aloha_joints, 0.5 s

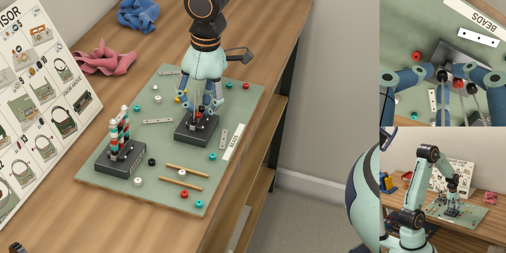R joints 3 22 117 1 35 -92, 414 -20 67, -1 0 -100, 3 100 0, 26, tips 0 -21 146, 18 11 147, -18 11 147. Torso joints 289. Base. Camera 112 955 815, 25 -74 -62, -94 -35 4
[0.047, 0.384, 2.044, 0.014, 0.602, -1.598, 0.18, 0.000, -0.021, 0.146, 0.018, 0.011, 0.147, -0.018, 0.011, 0.147, 0.289, 0.000, 0.000, 0.000]

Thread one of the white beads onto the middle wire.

[0.048, 0.319, 2.029, 0.013, 0.681, -1.597, 0.19, 0.000, -0.022, 0.146, 0.018, 0.011, 0.147, -0.019, 0.012, 0.147, 0.289, 0.000, 0.000, 0.000]
